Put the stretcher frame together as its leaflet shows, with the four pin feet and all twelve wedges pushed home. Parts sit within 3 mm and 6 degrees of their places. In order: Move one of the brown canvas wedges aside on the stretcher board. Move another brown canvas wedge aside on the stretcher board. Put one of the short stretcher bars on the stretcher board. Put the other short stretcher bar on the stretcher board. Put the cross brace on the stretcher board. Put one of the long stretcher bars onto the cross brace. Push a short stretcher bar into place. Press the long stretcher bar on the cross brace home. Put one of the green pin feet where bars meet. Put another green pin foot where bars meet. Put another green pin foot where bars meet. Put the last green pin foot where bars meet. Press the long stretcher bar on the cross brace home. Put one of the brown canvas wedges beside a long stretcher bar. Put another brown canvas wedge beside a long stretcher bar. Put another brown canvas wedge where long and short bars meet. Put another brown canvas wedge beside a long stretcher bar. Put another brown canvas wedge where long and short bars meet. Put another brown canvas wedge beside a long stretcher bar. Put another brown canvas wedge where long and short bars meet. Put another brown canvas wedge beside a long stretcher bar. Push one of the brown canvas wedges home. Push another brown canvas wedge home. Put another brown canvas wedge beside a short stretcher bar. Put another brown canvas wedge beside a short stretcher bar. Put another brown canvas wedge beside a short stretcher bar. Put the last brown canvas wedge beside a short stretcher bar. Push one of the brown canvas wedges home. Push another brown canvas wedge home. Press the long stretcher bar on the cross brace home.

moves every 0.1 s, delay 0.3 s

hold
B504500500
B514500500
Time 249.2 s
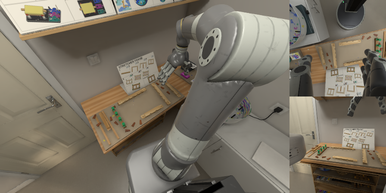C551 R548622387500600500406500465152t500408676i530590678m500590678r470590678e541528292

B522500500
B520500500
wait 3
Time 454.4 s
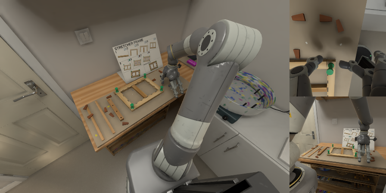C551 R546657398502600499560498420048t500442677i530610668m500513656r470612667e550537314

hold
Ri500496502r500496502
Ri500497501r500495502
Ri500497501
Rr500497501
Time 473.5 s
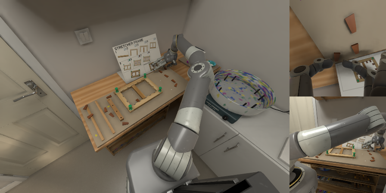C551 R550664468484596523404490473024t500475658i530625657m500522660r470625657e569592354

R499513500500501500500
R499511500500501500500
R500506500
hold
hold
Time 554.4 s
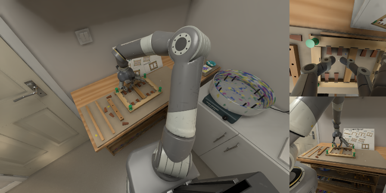C551 R471657394503600502577496564012t500481675i530625657m500516678r470624657e536547333

hold
R500501499499500500500
R500502498
R501502498499501501500
R500501498
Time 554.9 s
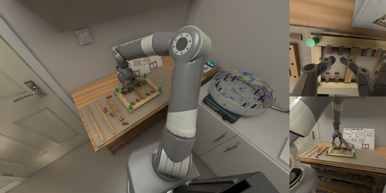C551 R471658393503600502577496564012t500481675i530625657m500516678r470624657e537547333

R500501499
R500502499
R501502499
R501501498500500501500
R500501498
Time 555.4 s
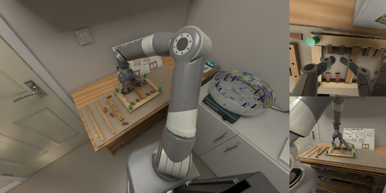C551 R471659392502600501577498563012t500481675i530625657m500516678r470624657e537548333

R500502499499500501500
R500502499e504504503
R501502499
R501501498
R500501498
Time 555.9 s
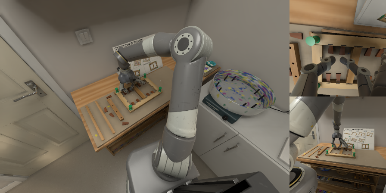C551 R471660392500600500577500563012t500481675i530625657m500516678r470624657e538548333

R500501498499500501500
R500502499
R500502499
R500501499
R501500499
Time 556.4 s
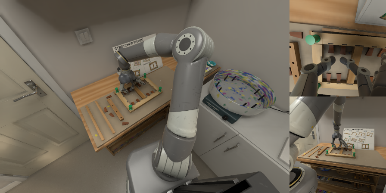C551 R471660391499600499577501563012t500481675i530625657m500516678r470624657e539548334

R501500499
hold
R500501500
R500501500
hold
hold
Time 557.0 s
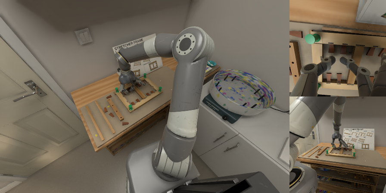C551 R471661390499600499577501563012t500481675i530625657m500516678r470624657e540548333

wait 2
R500504500500500501500
R500509500
R499510501
R498508502
R496503504
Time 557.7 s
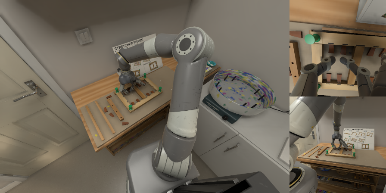C551 R471662390499600499577501563012t500481675i530625657m500516678r470624657e540549334

R495499506
R494497507
R495496507
R495497507
R496499505
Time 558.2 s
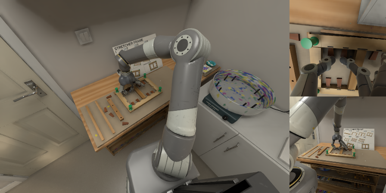C551 R470664392499600499577502563012t500481675i530625657m500516678r470624657e538551337

R498499502
R501498499
R502494497
R503491496
R502490497e504497496
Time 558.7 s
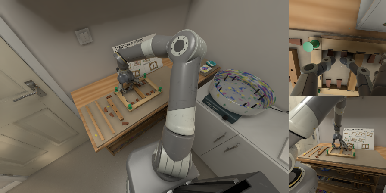C551 R468663395499600499577502563012t500481675i530625657m500516678r470624657e537552338

R501493499
R501497500
hold
hold
hold
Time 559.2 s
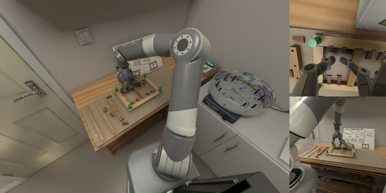C551 R469659393499600499577501563012t500481675i530625657m500516678r470624657e538550335

R502498501
R506496503
R517494510
R528492517
R539494524
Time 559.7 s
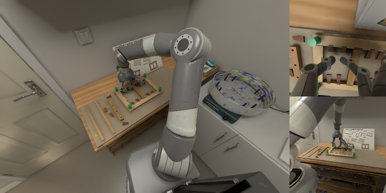C551 R470659394499600499577502563012t500481675i530625657m500516678r470624657e539550335

R546498528e521506502
R545504527499501500500e521509505
R539508523e516510506
R526510515e510508505
R514510508e506506504
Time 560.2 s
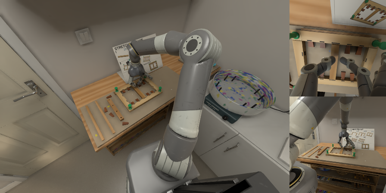C551 R491657406498600499578502563012t500481675i530625657m500516678r470624657e548551335

R507507504
hold
R500501500
hold
hold
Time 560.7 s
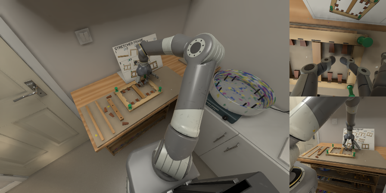C551 R499661411498600498578502563012t500481675i530625657m500517678r470624657e552554337

hold
R500504501
R499508502501501500500
R498509502
R498508502500501500500
R496504505
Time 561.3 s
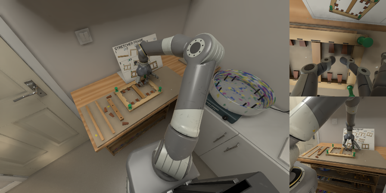C551 R499662412499600499578502563012t500481675i530625657m500517678r470624657e551555338

R495501507
R495498506
R496495505
R496496505
R496498505
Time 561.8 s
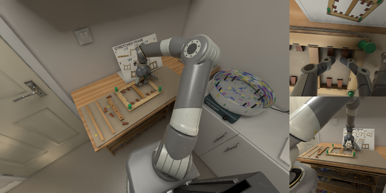C551 R497665414499600499579502562012t500481675i530625657m500517678r470624657e550557340

R499499502
R500497500
R501494498
R502490497
R502490497
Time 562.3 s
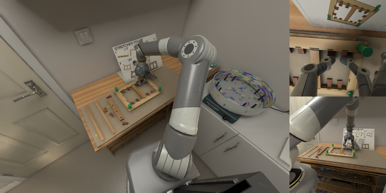C551 R496663416499600499579502562012t500481676i530625657m500516678r470624657e548557341

R501493498
hold
R501499500
hold
hold
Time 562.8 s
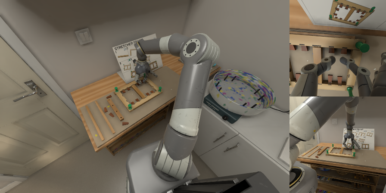C551 R496660414499600499579502562012t500481676i530625657m500517678r470624657e549555338

R502500497
R504501493e506498496
R511501485500501500500e510493489
R518502476500502500500e512487481
R522502470500503500500e513483476
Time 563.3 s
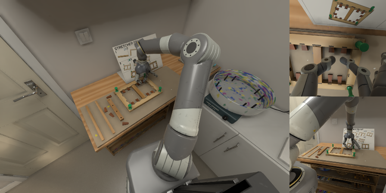C551 R497659414499600499579502562012t500481676i530625657m500517678r470624657e549555338

R521503470e512484476
R515502478500501500500e508489482
R509501488
R504500495499501500500
hold
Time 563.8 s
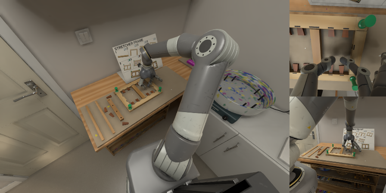C551 R507661400499600500581501559012t500481676i530625657m500517678r470624657e556547326

hold
hold
R500500499
hold
hold
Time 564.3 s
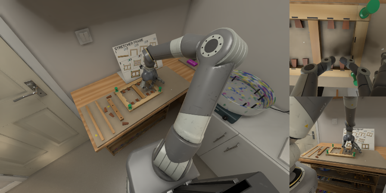C551 R508661398499600499581502558012t500481676i530625657m500517678r470624657e557546325

hold
R500504500
R501507499
R501509498
R501509498
R503506496
R504501495
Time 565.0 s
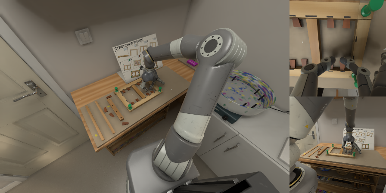C551 R509664397499600499581502558012t500481676i530625657m500517678r470624657e557547326

R505497494
R504496494
R503496495
R503498496
R501499499
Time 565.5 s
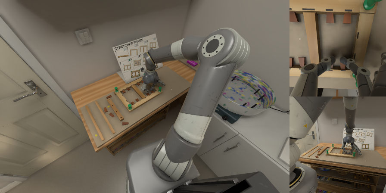C551 R511664395499600499581502558013t500481676i530625657m500517678r470624657e558545323

R499498501
R498494503
R498490503
R498491503
R499493502
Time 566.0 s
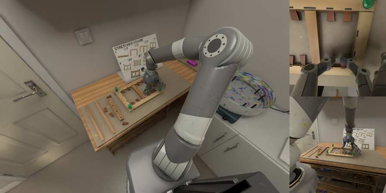C551 R511663394499600499581502558013t500481676i530625657m500517678r470624657e557545322

hold
hold
hold
R497498499e501501500
R493496496e499499499
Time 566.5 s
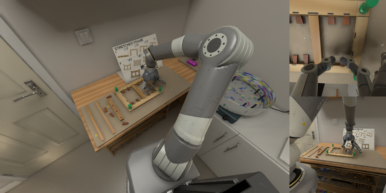C551 R510659395499600499581502558013t500481676i530625657m500517678r470624657e556544321

R484494490e493495496
R473492483e488492494
R461493476e483491494
R454498471e481492496
R456504473e482496500
R462508476500500500500e484499504
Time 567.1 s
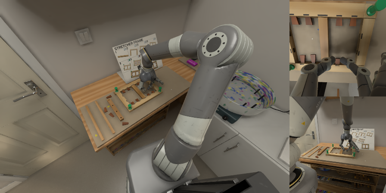C551 R501656390499600499582502558013t500481676i530625657m500517678r470624657e552541319

R474510484e489501506
R485510491e494502507
R494507496e498502505
R498503498e500501502
Re501501500
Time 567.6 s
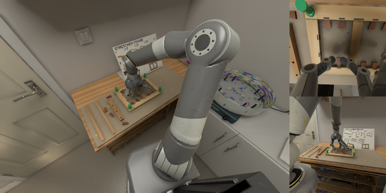C551 R482660378500600499582501558013t500481676i530625657m500517678r470624657e544540321

hold
hold
hold
R500505500
R501509499
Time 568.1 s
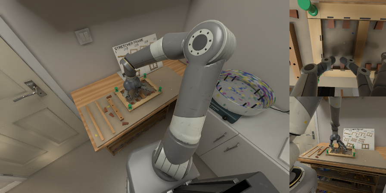C551 R481661377499600499581501558013t500481676i530625657m500517678r470624657e544540321

R503509498
R504506496
R504502494
R504497494
R505496494
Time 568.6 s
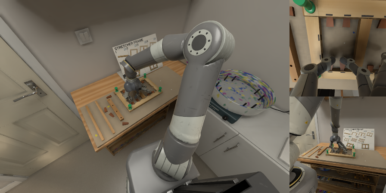C551 R482665376499600499581501558013t500481676i530625657m500517678r470624657e544541322

R504497495
hold
R499498501
R498494503
R497490504
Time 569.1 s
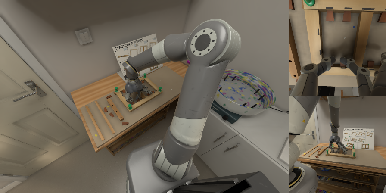C551 R483663373499600500581501558012t500481676i530625657m500517678r470624657e545539319

R498491503
R499494501
R499496501
hold
R500500500
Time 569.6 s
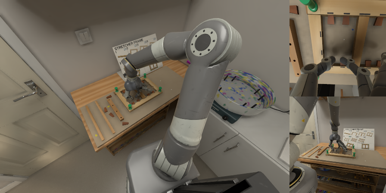C551 R482660375499600499581501558012t500481676i530625657m500517678r470624657e545538318

hold
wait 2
R500496500
R500492500e502499497
R500488500e502498495
R500488500
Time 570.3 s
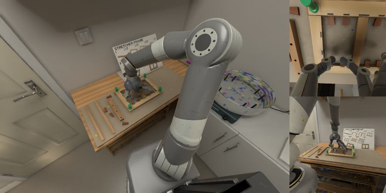C551 R482659375499600499581501558012t500481676i530625657m500517678r470624657e544538317

R500491500
hold
hold
R500500500
hold
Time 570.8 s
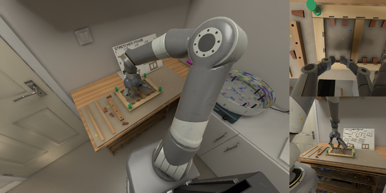C551 R482654375499600499581501558012t500481676i530625657m500517678r470624657e545537314

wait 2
Rt500491504m500510504
Rt500469508m500528506
Rt500444506m500554504
Rt500442499m500553498
Rt500457494m500541494
Rt500477493m500525494
Rt500487495
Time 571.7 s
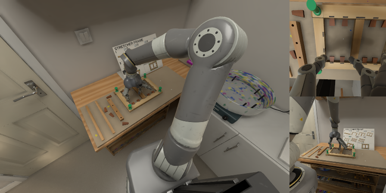C551 R482654375499600499581501558109t500434684i530625657m500566684r470624657e545537314

Rt500491496
hold
Re493497497
Rt500499500e487494493
Re484493491
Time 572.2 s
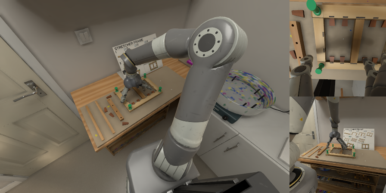C551 R482654375499600499581501558152t500408676i530625657m500590679r470624657e545537314

Rt500501500e484494491
Re485495492
Re486495492
Re487496493
Re487497493
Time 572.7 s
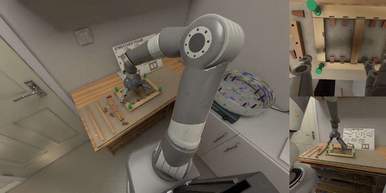C551 R482654375499600499581501558152t500408676i530625657m500591679r470624657e539534311

Re488497494
Re488497494
Re489497495
Re489498495
Re490498495
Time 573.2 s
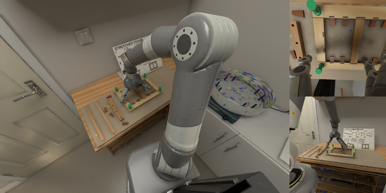C551 R482654375499600499581501558152t500408676i530625657m500591679r470624657e532532307

Re490499495
hold
Re491499496
hold
Re491499496
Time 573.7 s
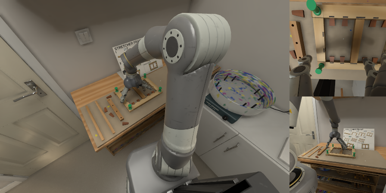C551 R482654375499600499581501558152t500408676i530625657m500591679r470624657e525531304

Re490499496
Re491500496
Re492500497
hold
Re492500497
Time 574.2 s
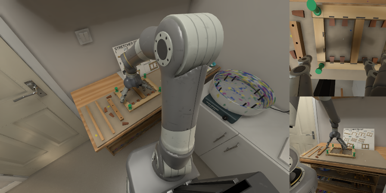C551 R482654375499600499581501558152t500408676i530625657m500591678r470624657e521530302

Rt500504500m500497500
R499498500t500512500m500488499
R501495500t500512500
R501488500t500510499m500490499
R500480500t500508500m500489500
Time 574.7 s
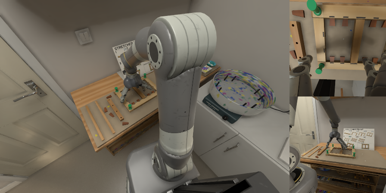C551 R482653375499600499581501558149t500413676i530625657m500585679r470624657e518530300

R500474500t500507500m500488500
R500470500t500506500m500488500
R500468500t500506500m500488500
R500468500t500507499m500488500
R500469500t500508499m500488500
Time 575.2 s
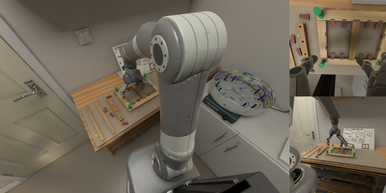C551 R482642375499600500581501558116t500426676i530625657m500566678r470624657e520528295

R499470498499501500500t500509500m500488500
R498474492499503499500t500509500m500488494
R496480484500505499500t500509500m500488489
R493488473500508499500t500510500m500488484
R491495464500511499500t500510500m500496493
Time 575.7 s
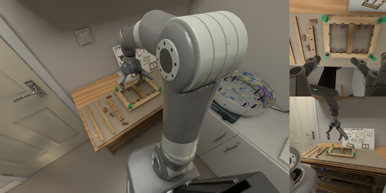C551 R482626374499600500582501557090t500436676i530625657m500549678r470624657e521527289

R490499459500513499500t500510499m500497494
R489499457500514499500t500511491
R489499457500514499500t500512487m500498497
R490500457499513499500t500511484
R490501458499513500500t500507496i500498502m500497498r500498501
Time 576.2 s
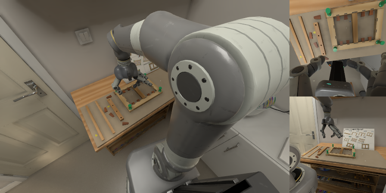C551 R477622354501600501593499537059t500452674i530625657m500535662r470624657e526525272

R490502459500513500500t500497503i500500501m500500499r500501500
R491506466499510499500t500499499m500501500e509502485
R494511475499508499500t500501497m500500501e506501494
R496518486t500501500i500497503m500497499r500496504
R498524494499501500500t500500499i500501499m500501500r500501500
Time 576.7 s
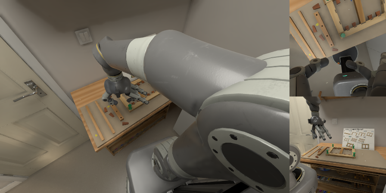C551 R472623332502600501599498514049t500461664i530625657m500533660r470624657e532526259

R499527498t500501497r500501499
R500528501
R501528500
R501528500r500504497
R500528500
